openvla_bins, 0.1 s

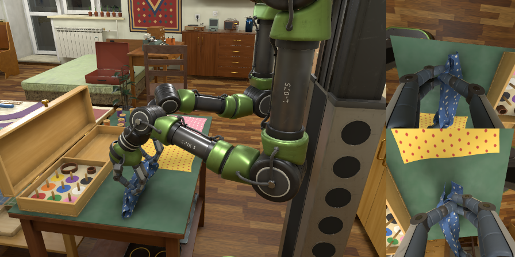R -154 105 1004, -2 91 41, 98 9 -16, 0, tips 0 3 138, 12 10 145, -12 12 144. L -188 176 852, -1 91 42, -99 -7 12, 0, tips 0 -10 139, 12 -18 145, -12 -19 145. Base. Camera 1371, 1 -91 -42

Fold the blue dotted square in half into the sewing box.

126 121 128 128 126 127 0 128 128 128 128 128 128 128 128 128 126 121 127 128 128 128 0 128 128 128 128 128 128 128 128 128 128 128 128
